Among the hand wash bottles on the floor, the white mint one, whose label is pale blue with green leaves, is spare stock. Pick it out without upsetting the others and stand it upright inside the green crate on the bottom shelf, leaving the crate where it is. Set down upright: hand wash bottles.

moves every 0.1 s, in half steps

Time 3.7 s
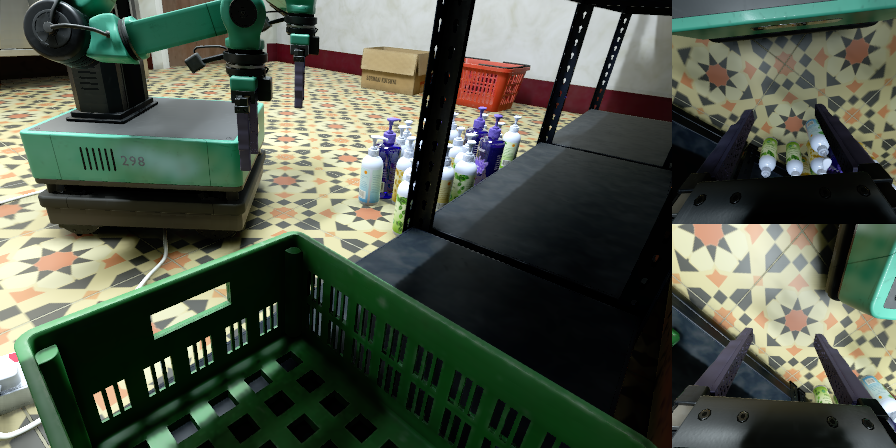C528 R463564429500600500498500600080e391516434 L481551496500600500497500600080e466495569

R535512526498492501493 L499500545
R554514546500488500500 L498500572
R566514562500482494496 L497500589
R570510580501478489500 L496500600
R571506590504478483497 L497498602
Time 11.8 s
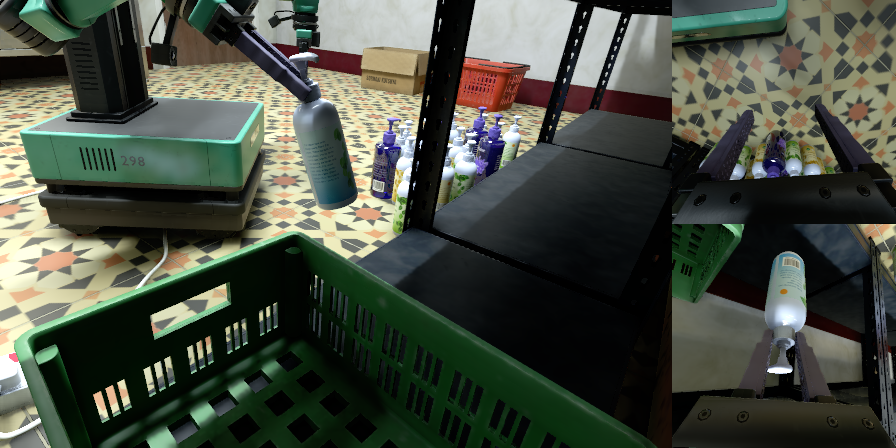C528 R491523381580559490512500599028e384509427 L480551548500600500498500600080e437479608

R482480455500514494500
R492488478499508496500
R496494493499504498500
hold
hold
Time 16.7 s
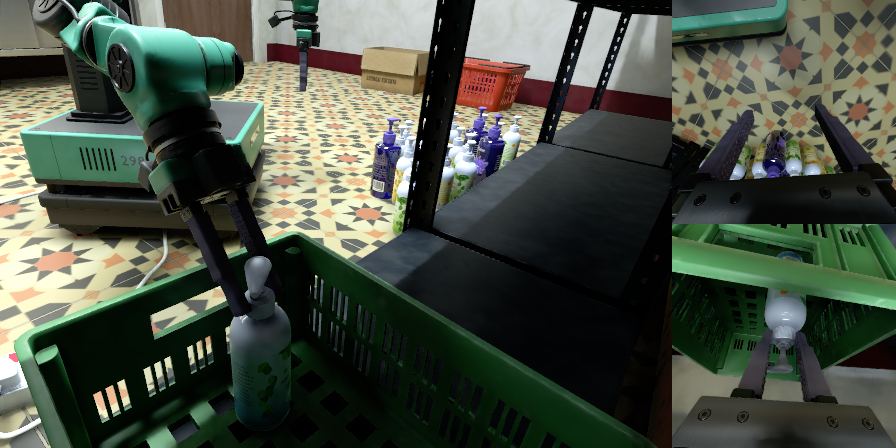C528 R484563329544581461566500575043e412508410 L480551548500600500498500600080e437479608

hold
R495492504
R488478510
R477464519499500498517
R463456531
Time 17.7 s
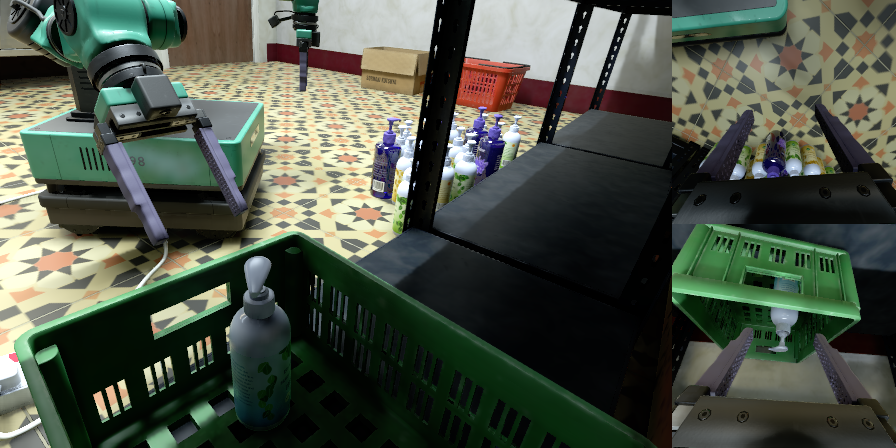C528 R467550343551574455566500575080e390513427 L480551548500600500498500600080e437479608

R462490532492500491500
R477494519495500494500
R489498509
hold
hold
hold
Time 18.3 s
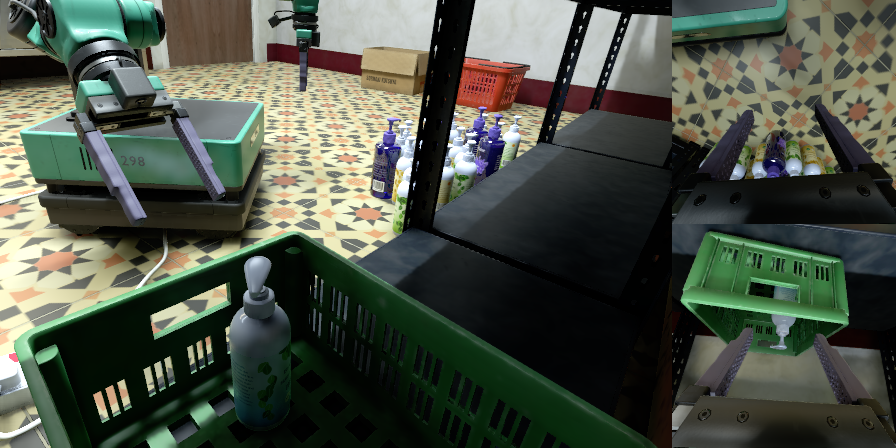C528 R461549348554570453566500575080e384513435 L480551548500600500498500600080e437479608

hold
R500500500
R500502500
hold
hold
hold
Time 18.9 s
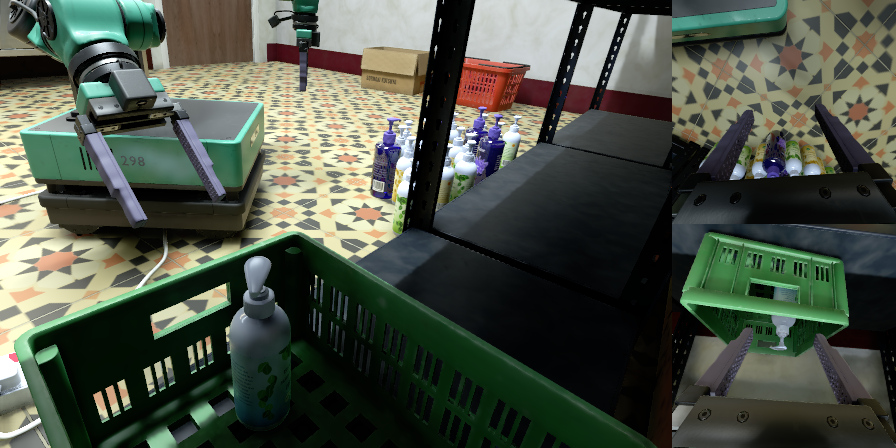C528 R461549348554570453566500575080e384513435 L480551548500600500498500600080e437479608

hold
hold
hold
hold
hold
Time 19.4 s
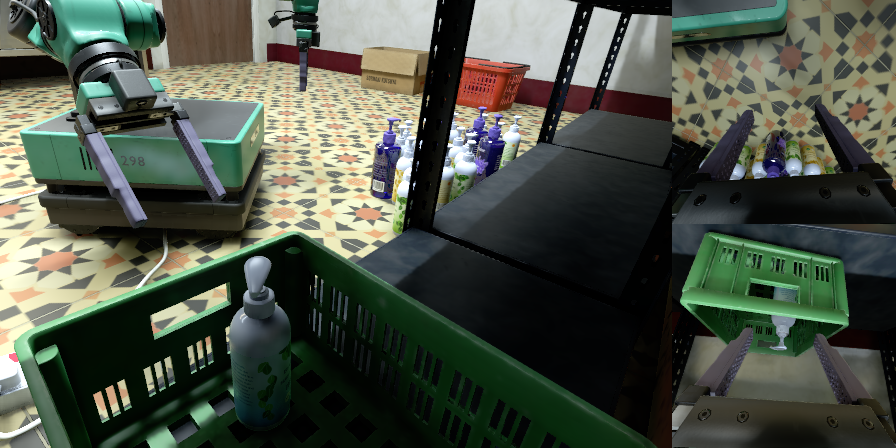C528 R461549348554570453566500575080e384513435 L480551548500600500498500600080e437479608

done
